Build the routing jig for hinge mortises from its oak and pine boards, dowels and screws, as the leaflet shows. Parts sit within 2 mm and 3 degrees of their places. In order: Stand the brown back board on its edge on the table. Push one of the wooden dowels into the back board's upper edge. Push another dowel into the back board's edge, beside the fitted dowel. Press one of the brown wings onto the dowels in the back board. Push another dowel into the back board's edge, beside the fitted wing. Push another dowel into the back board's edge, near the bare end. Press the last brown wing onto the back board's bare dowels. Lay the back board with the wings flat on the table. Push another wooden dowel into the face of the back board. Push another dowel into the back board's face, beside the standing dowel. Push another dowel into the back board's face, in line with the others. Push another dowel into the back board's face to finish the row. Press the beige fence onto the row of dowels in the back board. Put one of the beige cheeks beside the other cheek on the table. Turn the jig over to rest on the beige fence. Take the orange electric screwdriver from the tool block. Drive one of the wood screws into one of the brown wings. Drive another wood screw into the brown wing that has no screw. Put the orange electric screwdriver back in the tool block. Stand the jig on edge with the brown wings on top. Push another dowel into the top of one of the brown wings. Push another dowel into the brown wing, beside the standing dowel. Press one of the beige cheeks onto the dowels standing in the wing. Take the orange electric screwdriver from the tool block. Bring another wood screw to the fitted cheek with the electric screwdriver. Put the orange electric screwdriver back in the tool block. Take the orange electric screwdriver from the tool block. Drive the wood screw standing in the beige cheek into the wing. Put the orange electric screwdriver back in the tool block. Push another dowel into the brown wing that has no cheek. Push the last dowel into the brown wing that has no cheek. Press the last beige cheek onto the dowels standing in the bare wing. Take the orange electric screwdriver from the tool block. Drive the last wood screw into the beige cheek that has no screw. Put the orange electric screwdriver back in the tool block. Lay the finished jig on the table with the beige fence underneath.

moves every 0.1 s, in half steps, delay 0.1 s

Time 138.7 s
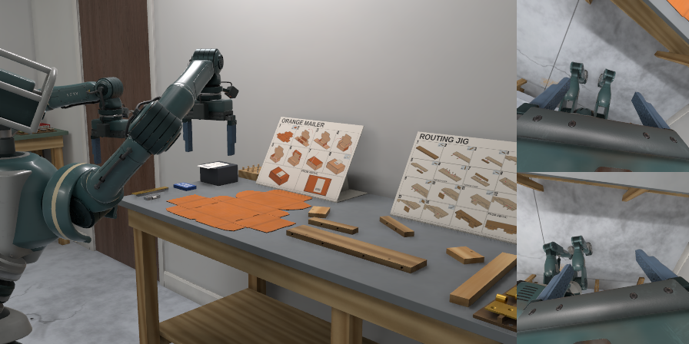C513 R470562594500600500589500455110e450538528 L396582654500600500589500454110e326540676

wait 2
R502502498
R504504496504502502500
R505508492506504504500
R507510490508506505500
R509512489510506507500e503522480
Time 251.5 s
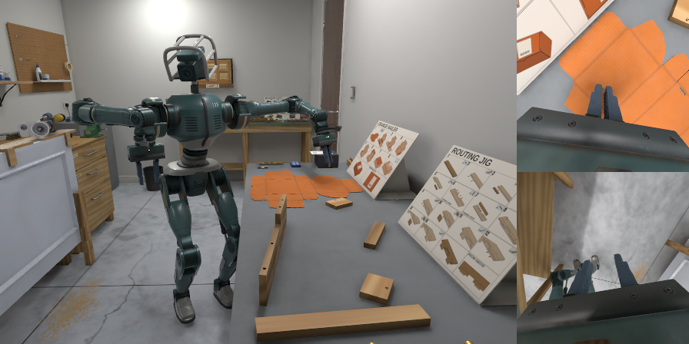C515 R407582519500600500413500450040e342525557 L582593622519594472417500444006e550533709

B508493504
B512490505
B517486506
B521483508
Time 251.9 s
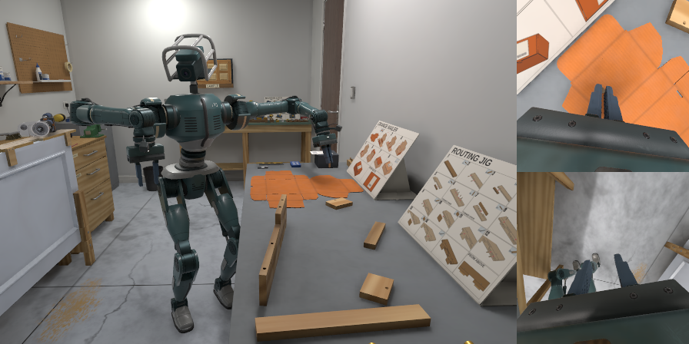C515 R408582514500600500414500449040e342525552 L582593619520594472418500443006e549533706

B524480511
B528478512
B532475513
B535472515
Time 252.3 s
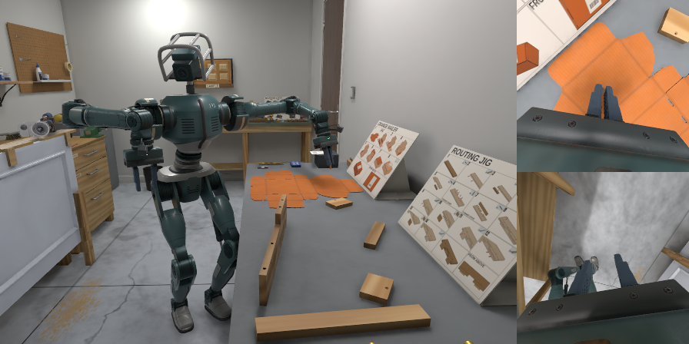C515 R410582502500600500415500447040e344525537 L581593612520594472419500441006e546533698

B538469516
B540467517
B543465518
B545464519
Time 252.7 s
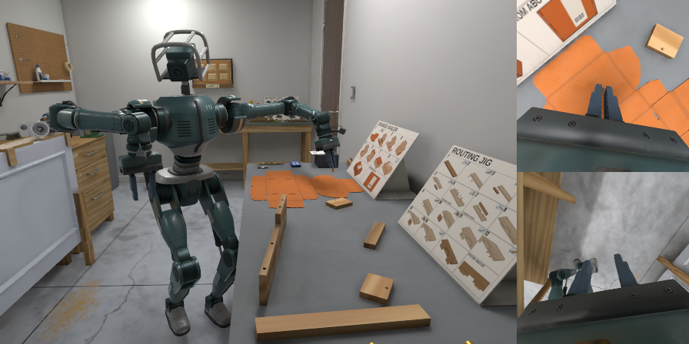C515 R416582479500600500418500443040e347525514 L581593597522594473423500437006e541533683

B546463519
B547462520
B549461520
B549461520
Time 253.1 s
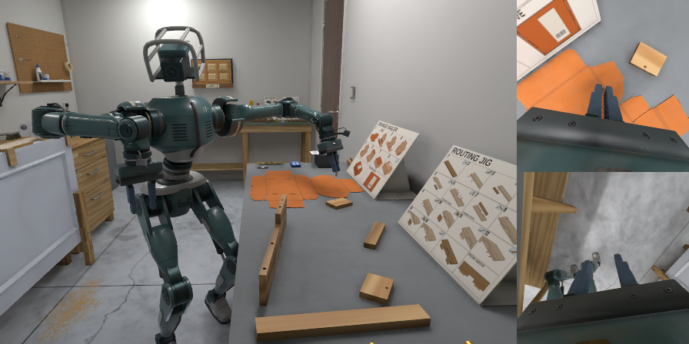C515 R423582453500600500422500438040e353525485 L581593581523594475426500432006e537533665

B549461521
B549462521
B548462520
B547462519
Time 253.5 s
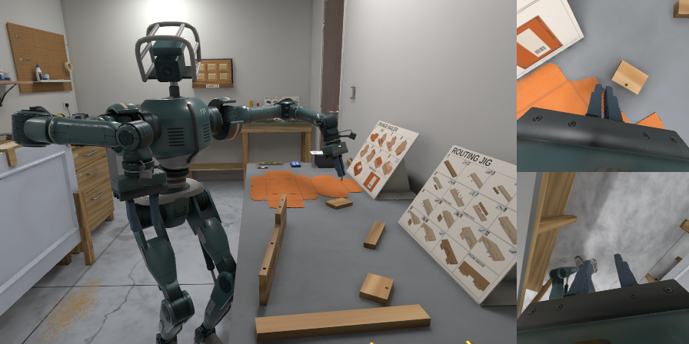C515 R432582431500600500425500434040e361525455 L583593567525594476430500429006e534533646

B546463519
B544464519
B542466518
B540468517
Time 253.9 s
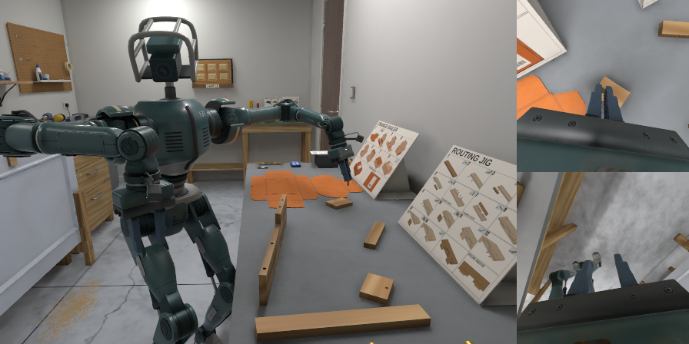C515 R442582407500600500429500430040e370525427 L585593551526594478434500425006e531533627

B537471515
B534473514
B530476513
L500500500 B527478511
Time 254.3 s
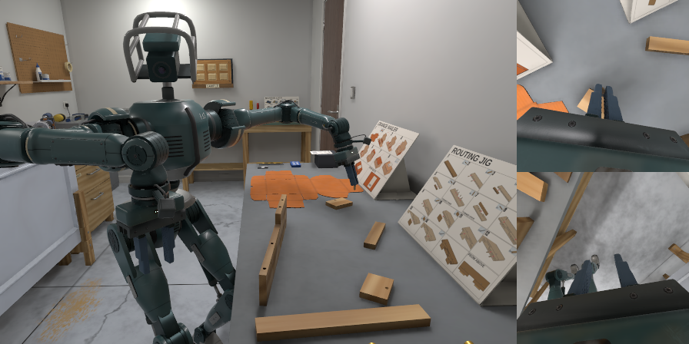C515 R453582386500600500433500426040e378525404 L588593538527594479438500421006e531533612

B523481510
B519484508
B515488506
B511491504
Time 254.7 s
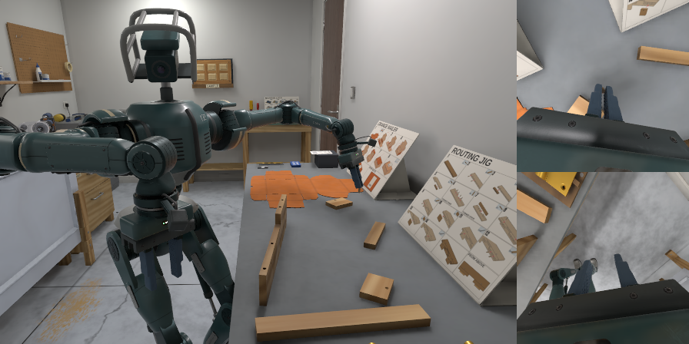C515 R458582375500600500435500424040e384525390 L590593530527594480440500420006e530533602

B506495503
hold
hold
hold
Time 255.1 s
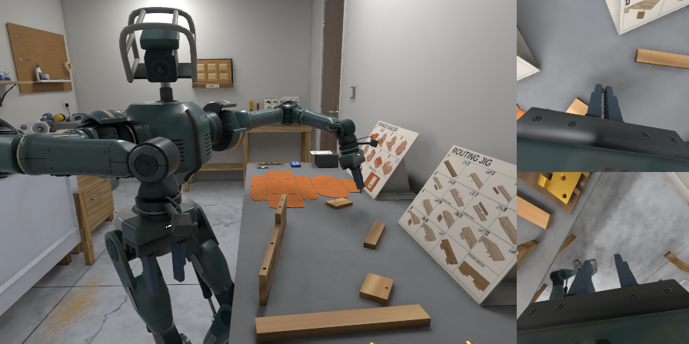C515 R460582372500600500435500424040e386525386 L590593528528594480441500419006e530533599

hold
L496500495
L481496480
L461492459
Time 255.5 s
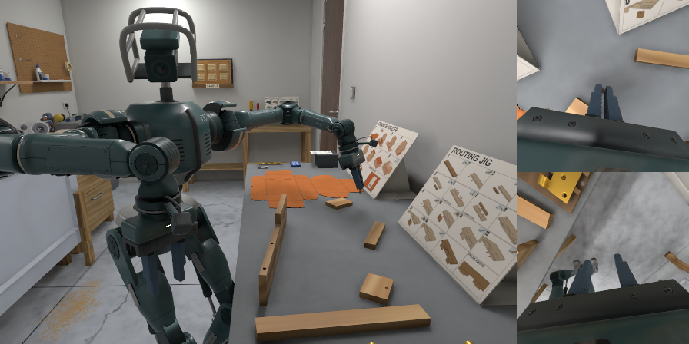C515 R460582372500600500435500424040e386525386 L589593528528594480441500419006e530533600

L442488436500502500500
L429488424
L425488419500502500500
L424486418501504502500e528466449
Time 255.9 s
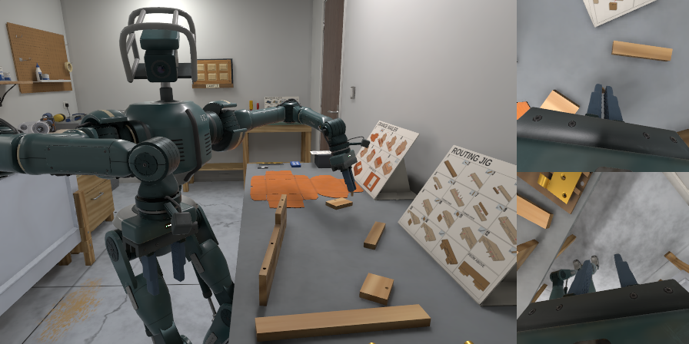C515 R460582372500600500435500424040e386525386 L579591516528594480440500420006e533531596

L423486416e528460440
L423486416498502501500
L420486416498502501500
L422486419
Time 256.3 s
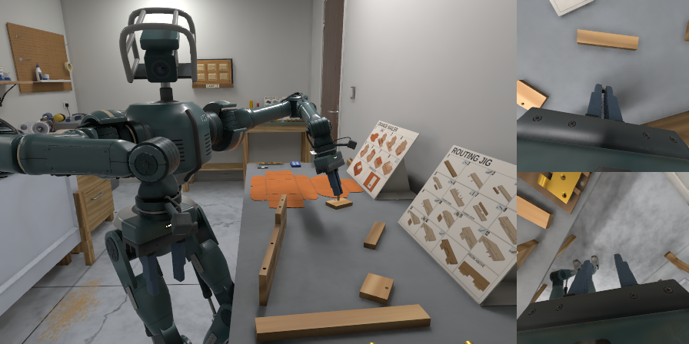C515 R460582372500600500435500424040e386525386 L563588499527594480439501421006e539524583

L424486418500502500500
L423486416500504500500e513464403
L421486414e507462398
L424484418498502501500e500468399
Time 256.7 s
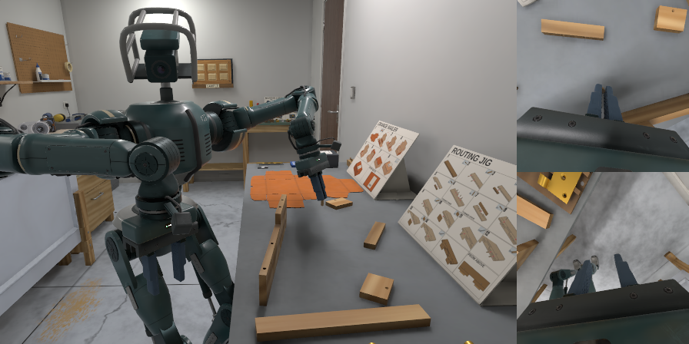C515 R460582372500600500435500424040e386525386 L545585479527594479437501422006e544517564

L422486419e494474399
L424486418498502501500e486480395
L423486416500504500500e479482396
L424486418e471482399
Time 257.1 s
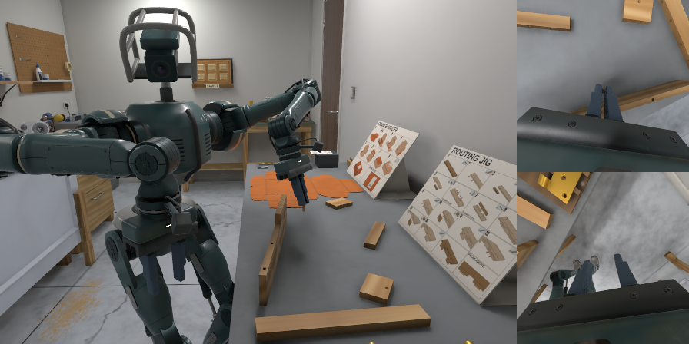C515 R460582372500600500435500424040e386525386 L529582461526594479437500422006e542511542

L421486417
L424490418498502501500
L433508428
L446528441498504501500
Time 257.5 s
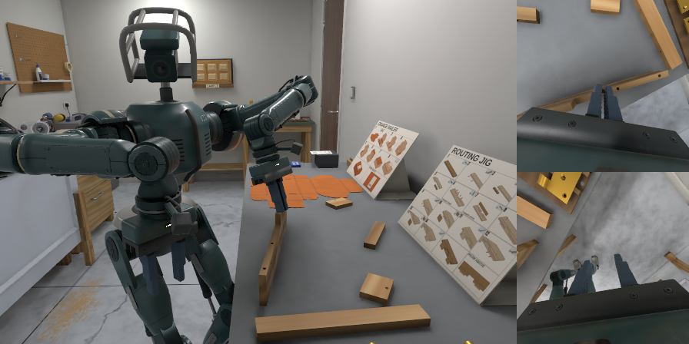C515 R460582372500600500435500424040e386525386 L513580444526594479436500424006e535508521

L469542466
L489546486
L499532498
hold
